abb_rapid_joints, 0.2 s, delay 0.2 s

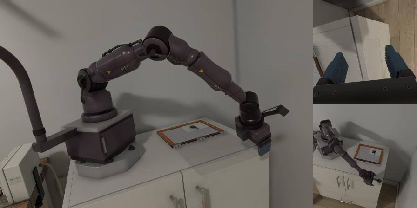R joints 12 71 33 76 -4 34 -39, 498 159 40, 5 48 -88, 67 -67 -33, 74. Camera 511 -525 358, -45 86 -22, 89 43 -14
MoveAbsJ [11.7,70.8,32.9,75.8,-4.0,33.8,-38.6], vmax, fine, tool0;
g_MoveTo 74.3;

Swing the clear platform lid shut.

MoveAbsJ [10.6,73.0,32.5,74.2,-4.2,32.9,-38.7], vmax, fine, tool0;
